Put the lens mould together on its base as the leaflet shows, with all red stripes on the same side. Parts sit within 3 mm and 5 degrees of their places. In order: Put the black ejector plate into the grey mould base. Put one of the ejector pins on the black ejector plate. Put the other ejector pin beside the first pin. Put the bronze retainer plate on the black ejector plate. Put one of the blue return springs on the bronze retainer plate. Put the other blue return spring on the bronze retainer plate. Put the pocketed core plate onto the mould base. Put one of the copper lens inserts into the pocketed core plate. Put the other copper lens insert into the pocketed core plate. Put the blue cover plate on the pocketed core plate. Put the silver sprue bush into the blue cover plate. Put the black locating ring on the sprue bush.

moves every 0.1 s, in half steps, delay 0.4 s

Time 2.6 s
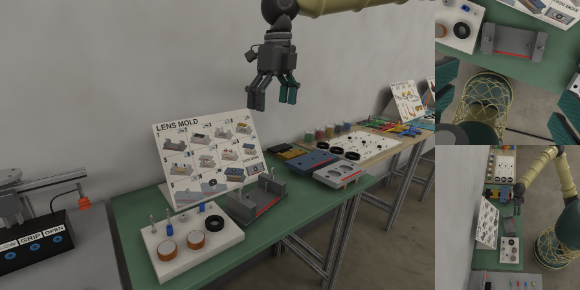C523 R535534389500600500580500559112e654466380

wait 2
R500500504500498500500
R501502513500494500500
R503502523499490502500
R506504531499486502500
R507506538501484503500e509512515
R508508547501480503500e511512516
R511508555501478503500e514518524
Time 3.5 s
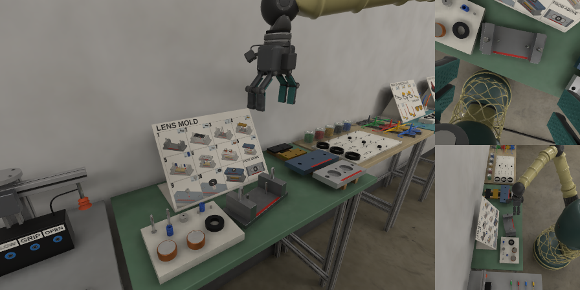C523 R535534392500600500578500563112e655467382

R513512565501474503500e516524527
R518516572500472504500e517526530
R521518575501470503500e521528531
R525520581503466503500e520532533
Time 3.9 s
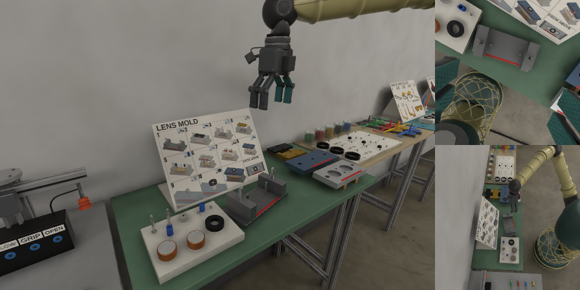C523 R537536403498600500568501574112e657471386

R527528587503464503500e522534534
R533530589504466502500e522536534
R536532591504464502500e525538533
R541538590504462502500e527538532
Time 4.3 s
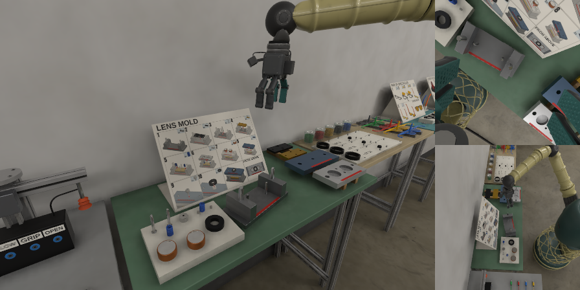C523 R541540419496600499548503588112e662478394

R545542590504464502500
R548544589504464500500
R552546589504464500500
R555548583503464497500
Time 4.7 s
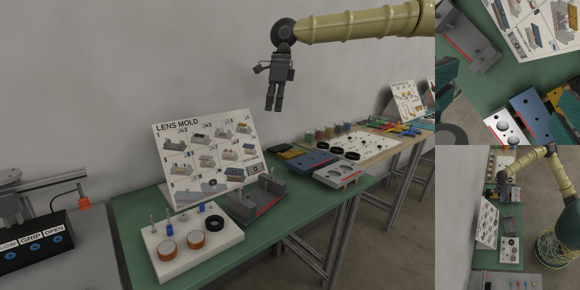C523 R550547440494600499521502598112e667486401

R556548580503466497500
R556548575503468497500
R557548569503470497500
R556546562503470497500
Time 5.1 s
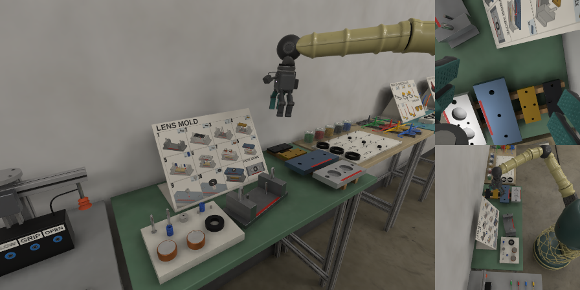C523 R560557457494600499496501600112e672494407

R553544554503472497500
R551542549502476496500
R545538542502480496500
R541532536501482498500
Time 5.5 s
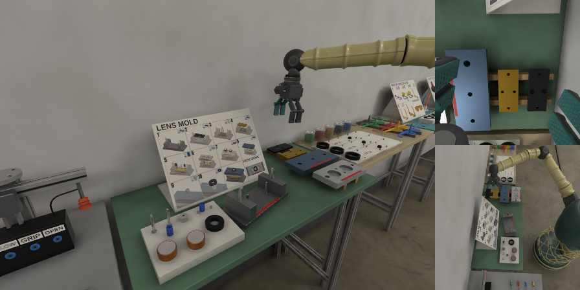C523 R574569475497600500469499595112e679504413

R535526529501484498500
R528520521501488498500
R519516515501492498500
R511510509501494498500
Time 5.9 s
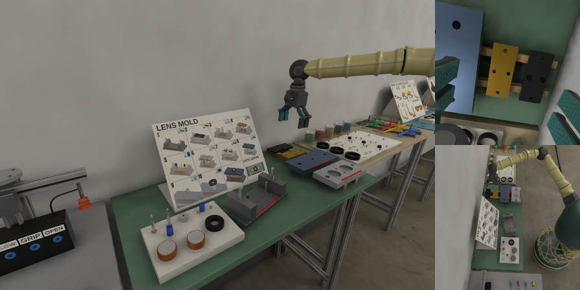C523 R584577485499600499453500588112e683510415

hold
hold
R499498497
hold
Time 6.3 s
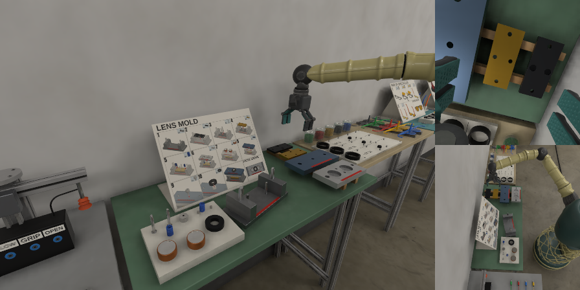C523 R589581489500600499447500585112e685513416

hold
R499498497
hold
hold
hold
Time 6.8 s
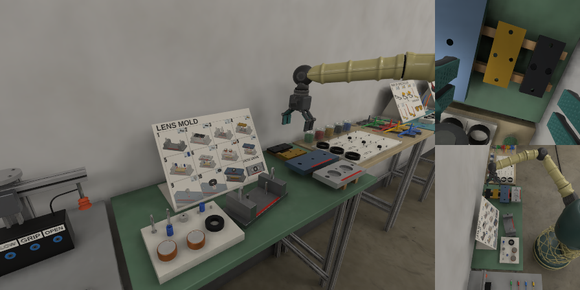C523 R589581489500600500446500584112e685513416

R491508509500500500460
R484520521500500500460
R473536536500500500461
R466550546
R466560546503502499500
R471566540e455536524
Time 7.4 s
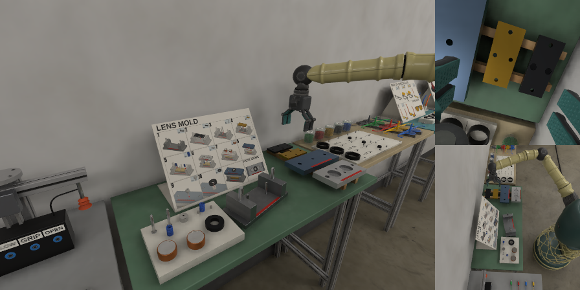C523 R588582490500600500446500584100e682513417

R479564528
R487562518
R494550508
R497540503
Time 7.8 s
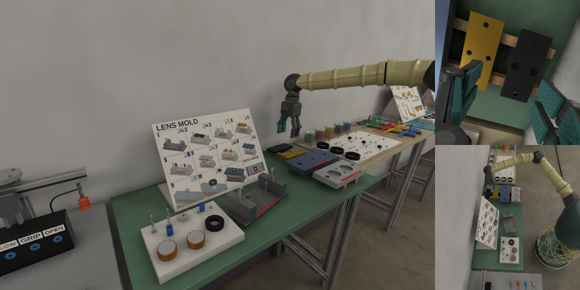C523 R582594500501600500447501585069e670520422

R500528500
R501520498
hold
hold
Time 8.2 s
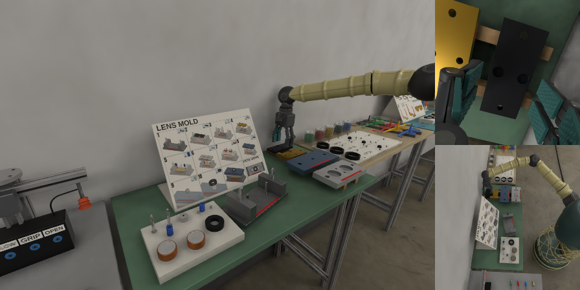C523 R579607503500600500447500585069e667524424

R498498499
R498500499500500500474
hold
hold
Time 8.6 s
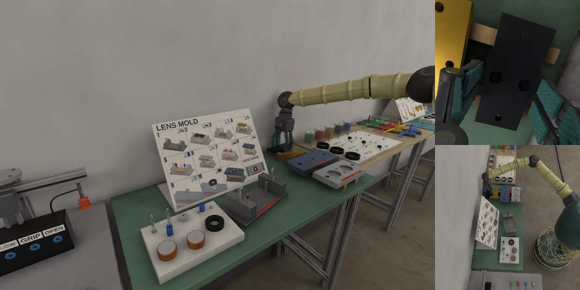C523 R579611504500600500447500585069e667525425

hold
hold
hold
R498482499
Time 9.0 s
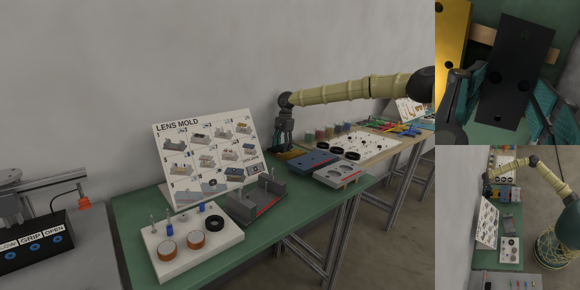C523 R579611503500600500447500585055e667525425

R499464493
R490448467502498501500e518476488
R482440437500496500500e526472485
R476448415500496500500e526462481
R472464405499496502500e524462480
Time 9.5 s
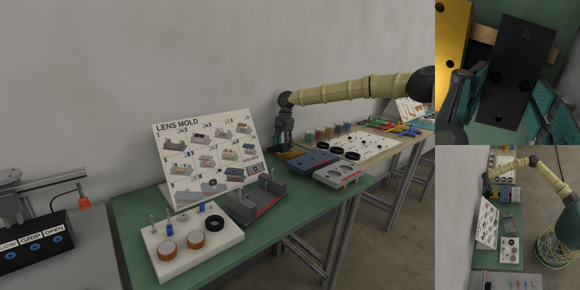C523 R579608503500600500447500585055e667524424

R472470400497494501500e522468481
R472468400498494499500e516470483
R470468399498496499500
R467468398497496501500
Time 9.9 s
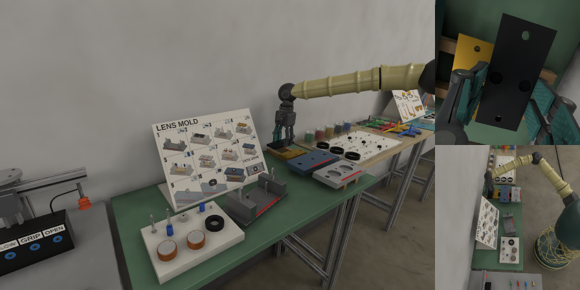C523 R574599486500600501445499583055e673516420

R462468398497494501500
R461468400500494500500e492470483
R458468403500496500500e487472485
R455468404497496501500e478470486
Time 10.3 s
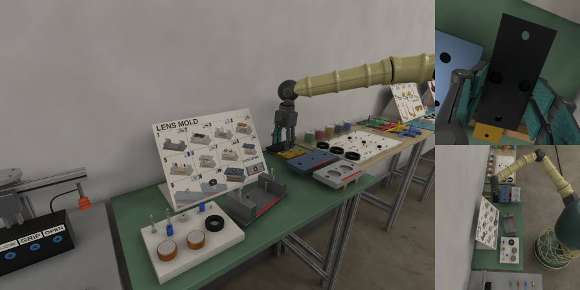C523 R568593465500600501441499581055e676509416

R450468406497494501500e470468484
R447470407498494499500e463470484
R445470408498494499500e459470484
R443468411e455470482
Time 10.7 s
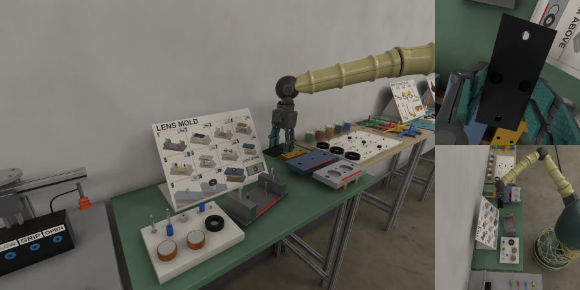C523 R559587444500600501438499579055e673502412

R443468411499496502500e452468481
R441472410499494502500e449470482
R443482416500494500500e446476483
R447502422498496499500
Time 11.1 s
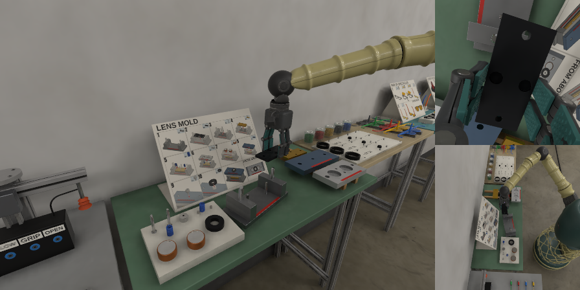C523 R547581424501600501435500576055e664495408

R463540446497496501500
R481572474499494502500
R493578490e478528521
R499562497
